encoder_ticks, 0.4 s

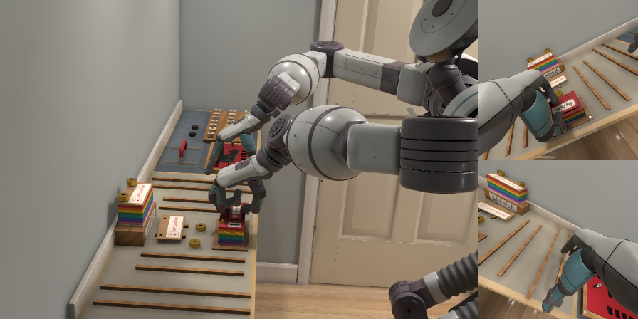R joints 128 54 -96 126 54 -70 82, 693 -115 49, -1 14 -99, 100 0 -1, 84, tips 21 -14 152, 21 128 153, 8 55 93. L joints -29 120 58 130 57 -57 85, 668 181 58, 0 -16 -99, -100 -1 0, 11, tips 24 -35 134, 26 -78 136, 9 -55 81. Torso joints 281. Base. Camera 616 1489 681, 3 -94 -35, -100 -5 4
3508,2659,961,3482,2666,1250,2985,84,21,-14,152,21,128,153,8,55,93,1724,3410,2713,3531,2692,1399,3020,11,24,-35,134,26,-78,136,9,-55,81,281,0,0,2048

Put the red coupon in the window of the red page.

3508,2659,961,3482,2666,1250,2985,84,21,-13,152,21,130,153,8,55,93,1717,3418,2712,3532,2675,1393,3039,0,24,-37,132,27,-74,134,9,-54,82,281,0,0,2048
